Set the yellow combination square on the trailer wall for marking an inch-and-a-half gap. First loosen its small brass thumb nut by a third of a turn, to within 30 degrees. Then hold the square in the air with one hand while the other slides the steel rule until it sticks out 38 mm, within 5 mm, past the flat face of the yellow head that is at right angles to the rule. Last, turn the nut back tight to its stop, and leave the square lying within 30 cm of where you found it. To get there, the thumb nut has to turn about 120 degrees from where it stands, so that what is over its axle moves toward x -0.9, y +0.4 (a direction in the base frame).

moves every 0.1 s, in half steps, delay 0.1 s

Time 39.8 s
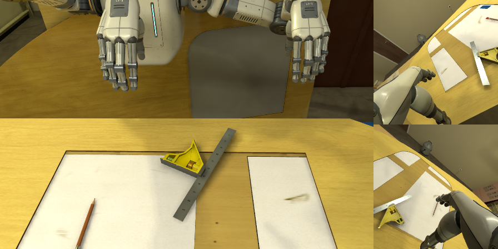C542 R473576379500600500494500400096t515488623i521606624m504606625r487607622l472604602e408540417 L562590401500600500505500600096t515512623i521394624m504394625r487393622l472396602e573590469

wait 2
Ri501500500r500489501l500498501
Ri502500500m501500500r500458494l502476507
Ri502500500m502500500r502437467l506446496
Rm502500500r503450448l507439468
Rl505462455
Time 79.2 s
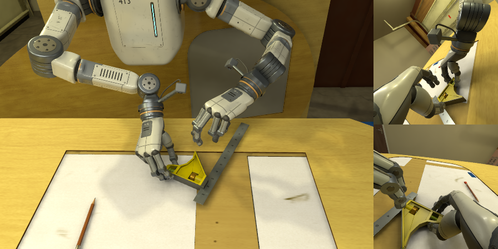C542 R486642366541587472464487407023t516528624i523567624m506564625r490543556l478542551e411584411 L508624373467588465570548553042t515482624i524425625m507424625r490460566l479461560e567602462

Rt502540481 L476516472496468517500
L483518480496472517500
L491516489496476515500
L495512496498482509500
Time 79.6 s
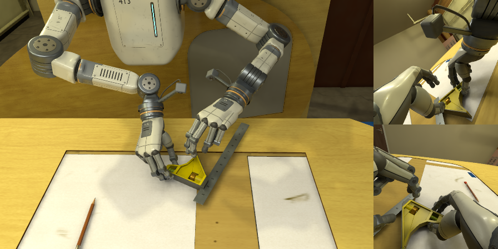C542 R486642366541587472464487407023t516528624i523567624m506564625r490543556l478542551e411584411 L504628368465582455551557565042t515482624i524425625m507424625r490460566l479461560e564607464

hold
hold
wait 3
L500502497
Rt501540481i498478492 L501502496
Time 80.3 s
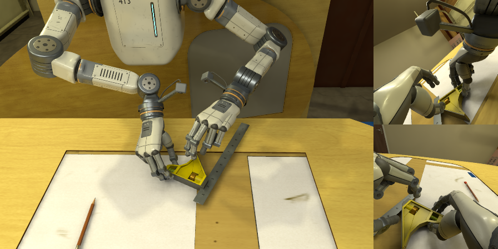C542 R486642366541587472464487408023t516528624i523567624m506564625r490543556l478542551e411584411 L504628368466582454548558566042t515482624i524425625m507424625r490460566l479461560e563608465

L501502496
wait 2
Li500499500
Lt516495501i501489500m500496501r500500501
Lt541473493i502467496m500480503r500502514l500501506
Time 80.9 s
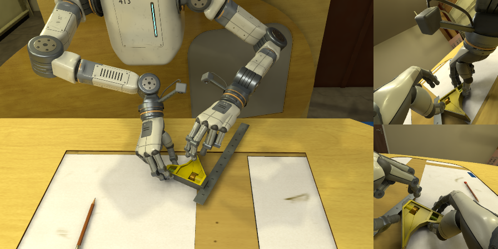C542 R486642366541587472464487408023t516528624i522567624m506564625r490543556l478542551e411584411 L504628368466582454548558566043t515482624i524424625m507424625r490460566l479461560e563608464

Lt551451477i503445482m499453498r496476546l497494528
Lt535437461i502451476m498440485r493425548l487460543
Lt500437455i500471481m498453480r493396512l477426524
Rt500539481 Lt487460470i500489491m499476484r496421484l483429499
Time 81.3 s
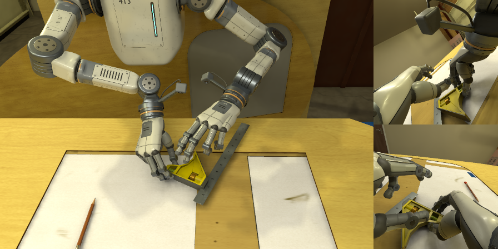C542 R486642366541587472464487408023t516528624i522567624m506564625r490543556l478542551e411584411 L504628368466582454548558566037t572415587i526364604m505361615r483390620l463423605e563608464

Lt491485489i500494494m499489491r500475487l496457483
Lt498502502i497507507m499501501r500499498
Lt499515510i491536524m499536517r501522513l502503502
Lt488528513i491570527m500586505r504569510l507540515
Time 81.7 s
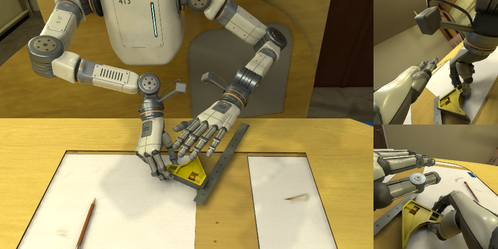C542 R486642366541587472464487408023t515528623i522567624m506564625r490543556l478542551e411584411 L504628368466582454548558566026t561401577i524364605m504355610r483364606l459381589e563608464

Lt476539508i495579514m502592468r507592475l515573496
Lt466542495i499551501m502560453r506569450l515568467
Lt476529493i500520497r503526454l504537458
Li500504499
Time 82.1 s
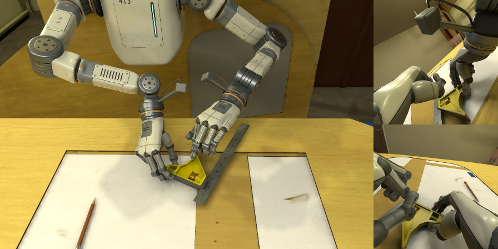C542 R486642366541587472464487408023t515528623i522567624m506564625r490543556l478542551e411584411 L504628368466582454548558566000t531445585i517448626m506455584r490459577l472460576e563608464

Lt493503497i500503499m501501494r500500494l504500492
L500504497t497502499l502500497
L495518491t498502499
L491532482499502502500m500500499
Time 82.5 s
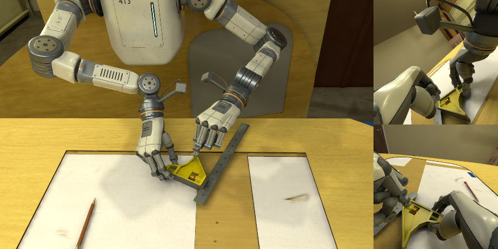C542 R486642366541587472464487408023t515528623i522567624m506564625r490543556l478542551e411584411 L504629367466582454548558567000t522454581i517451625m506456575r490460566l478461560e563609464

L491538477i500501500
L492540478
Rt499539482 L496536486500502500500
L498530496
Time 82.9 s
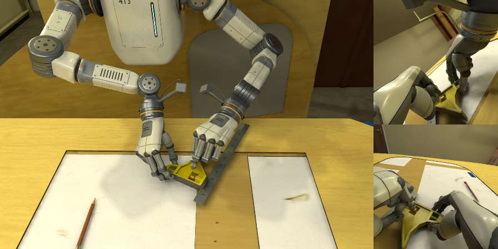C542 R486642366541587472464487408023t515528623i522567624m506564625r490543556l478542551e411584411 L502637363464581454548558566000t522456581i517452625m506456575r490460566l478461560e559613460

L501524498
L500520500
L500520500
hold
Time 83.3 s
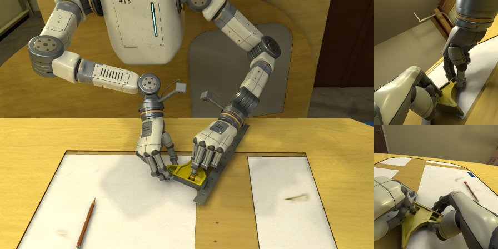C542 R486642366541587472464487408023t515528623i522567624m506565625r490543556l478542551e411584411 L502640363464580453548560564000t522456581i517452625m506456575r490460566l478461560e558614461

hold
hold
L497520495
L495520491
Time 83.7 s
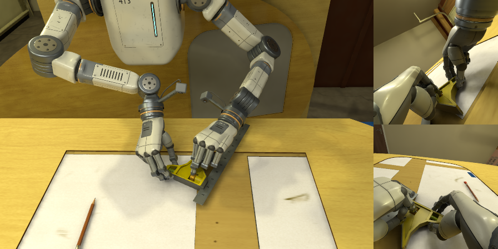C542 R486642366541587472464487408023t515528623i522568624m506565625r490543556l478542551e411584411 L502640363464580453548560564000t522456581i517451625m506456575r490460566l478461560e558614461

L495520491i500501500
L495522491
L493522489
L493524489
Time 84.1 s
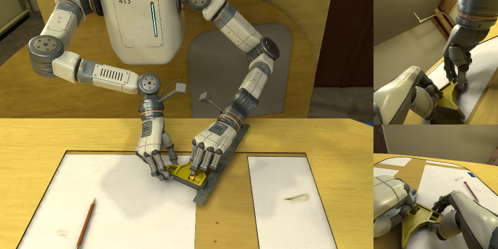C542 R486642366541587472464487408023t515528623i522568624m506565625r490543556l478542551e411584411 L501639361463580453548560564000t522456580i517454624m506456575r490460566l478461560e557615459

L493522489
L494514492i500503499
Rt498539482 Li500502499
L498514499i500502499
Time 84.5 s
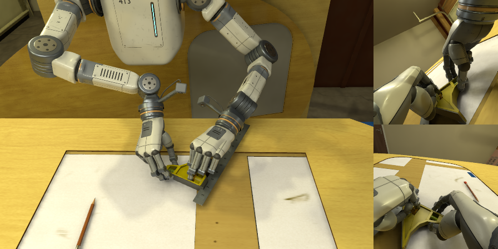C542 R486642366541587472464487408023t515528623i522568624m506565625r490543556l478542551e411584411 L500641359464580453548559565000t522456580i517452624m506456575r490460566l478461560e556616457

L498498499i500503499
L500482500i500501500
L502476504i500502500
L507480511i500499500
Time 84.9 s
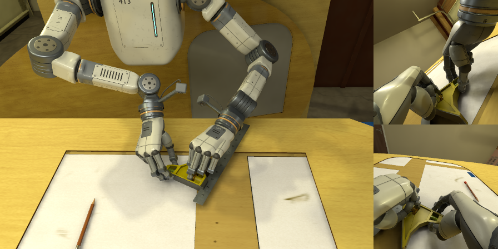C542 R486642366541587472464487408023t515528623i522567624m506565625r490543556l478542551e411584411 L499638359464581454548558565000t522456580i517453624m506456575r490460566l478461560e557614457

L510494516
L512502517
L508514512
L503524503
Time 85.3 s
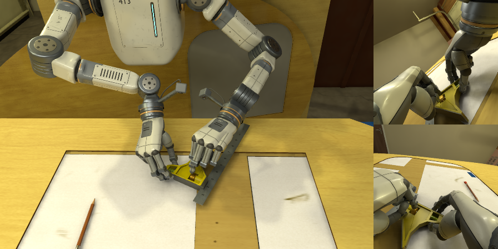C542 R486642366541587472464487408023t515528623i522567624m506565625r490543556l478542551e411584411 L501637363464581454548558565000t522456580i517452624m506456575r490460566l478461560e559613460

L498526499
L498522499
L500522500i499497501
Li499497501
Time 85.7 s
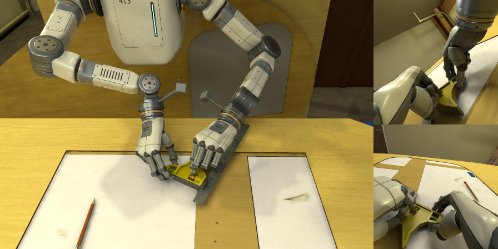C542 R486642366541587472464487408023t515528623i522568624m506565625r490543556l478542551e411584411 L502640363464580453548560565000t522456580i517450625m506456575r490460566l478461560e558614461

hold
hold
Rt497538482 L497518495i500501500
L495518491
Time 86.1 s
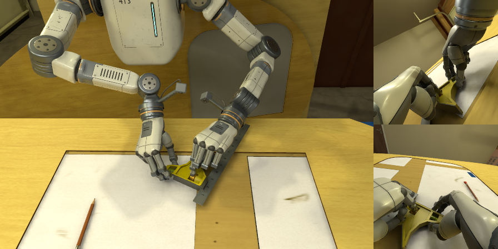C542 R486642366541587472464487408023t515528623i522568624m506565625r490543556l478542551e411584411 L502640363464580453548560564000t522456580i517449626m506456575r490460566l478461560e558614461

L493518489i500503499
L493520489i501505498
L493518489i501507498
L494514492i501509497
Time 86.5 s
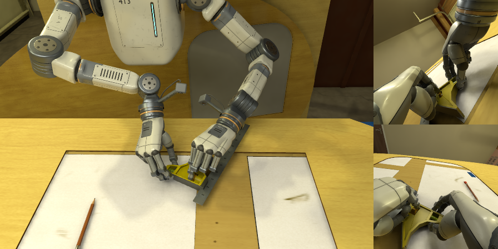C542 R486642366541587472464487408023t515528623i522568624m506565625r490543556l478542551e411584411 L500641360464581453548559565000t522456580i516447626m506456575r490460566l478461560e557615458

L495512493
L495514493i501507497
L497516495i501507497
L497514497i501507497
